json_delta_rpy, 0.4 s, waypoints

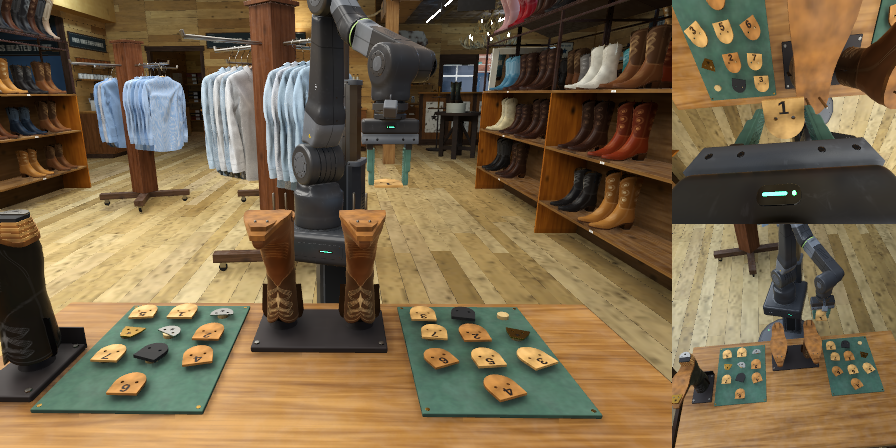R 366 263 1038, 0 0 -100, 28 -96 0, 57. Base. Camera 1266 435 1209, -92 -29 -28, -30 95 -1

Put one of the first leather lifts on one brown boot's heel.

{"arm": {"position": {"x": 14.1, "y": -49.9, "z": -3.2}, "rotation": {"roll": 0.1, "pitch": 0.0, "yaw": -0.1}, "grip": 0.43}, "base": {"forward": -0.1, "left": 0.1, "turn_left": 0.0}}
